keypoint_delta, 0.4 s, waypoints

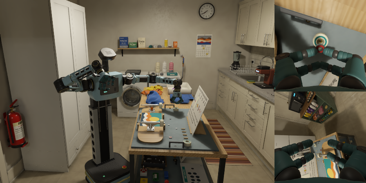R -193 346 1349, 47 61 -64, -63 74 24, 30, tips 19 -23 109, 19 23 109, -19 23 109, -19 -23 109. L 382 655 1894, 0 100 0, 99 0 17, 10, tips 19 13 109, 19 -14 108, -19 -6 107, -19 5 107. Base. Camera 738, 0 26 96, 100 1 0

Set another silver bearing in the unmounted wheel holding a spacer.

R500500500503497498497504501t500500500i500500500m500500501r500500500 L501531500490499499510499503t500495497i500509494m500505497r500494496 B500500500
